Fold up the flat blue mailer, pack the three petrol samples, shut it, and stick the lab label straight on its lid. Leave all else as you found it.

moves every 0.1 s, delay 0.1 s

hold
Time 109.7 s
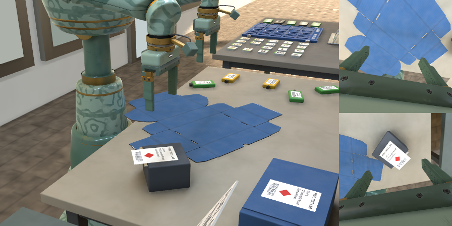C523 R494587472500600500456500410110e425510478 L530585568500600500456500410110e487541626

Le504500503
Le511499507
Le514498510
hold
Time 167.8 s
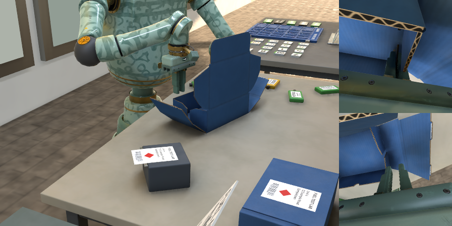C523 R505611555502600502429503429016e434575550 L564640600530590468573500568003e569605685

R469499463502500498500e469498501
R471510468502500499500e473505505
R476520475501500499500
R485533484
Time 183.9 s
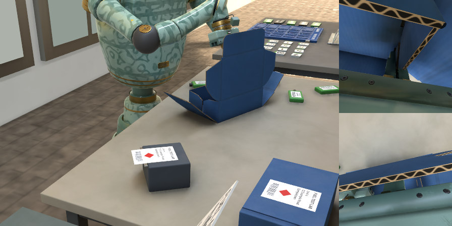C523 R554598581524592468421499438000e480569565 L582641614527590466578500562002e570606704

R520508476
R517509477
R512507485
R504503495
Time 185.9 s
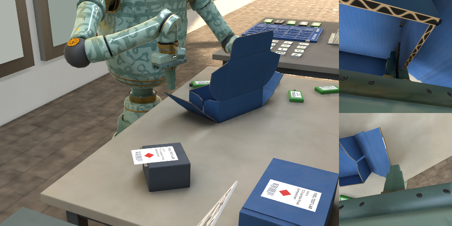C523 R499612560507600505422508438000e428577551 L582641614527590466578500562002e570606704

R495533495
R499515499
hold
hold
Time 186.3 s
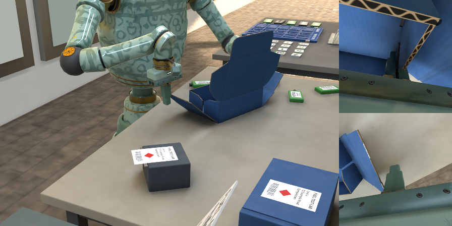C523 R496623558506600505422508438000e422585555 L582641614527590466578500562002e570606704

hold
hold
R502500499
R503500499
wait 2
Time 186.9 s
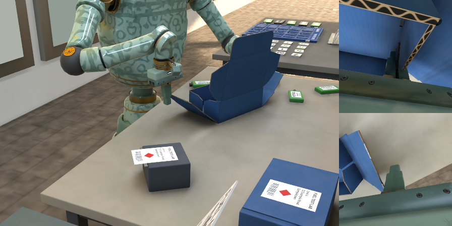C523 R496623558506600505422508438000e423585555 L582641614527590466578500562002e570606704

R503501500
R516504506500499500500
R529505513500498500500
R532496519
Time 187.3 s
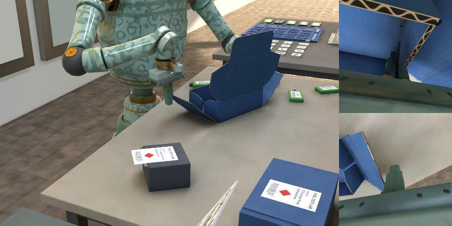C523 R499624559506600505422508437000e426585556 L582641614527590466578500562002e570606704

R530486523e533496499
R530485525501499499500e533496500
R528486523502499498500e529495501
R526494522504500496500e522504506
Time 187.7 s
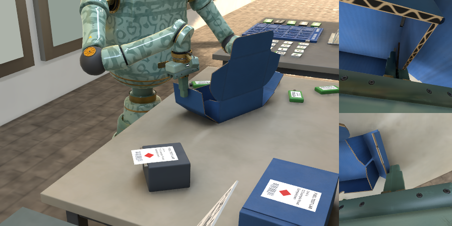C523 R512619568507600505423509436000e440584555 L582641614527590466578500563002e570606704

R525503521506500494510e516514512
R524510519507500492508e508523517
R521511516508500490521
R517512514509500489500
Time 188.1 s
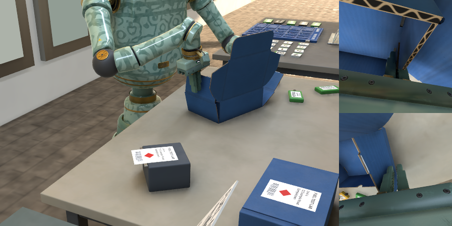C523 R523619577515598513425520437006e448589559 L582641614527590466578500563002e570606704

R514511511508500489534
R513512510506500492500
R514514511503500495511
R514518506494500498500
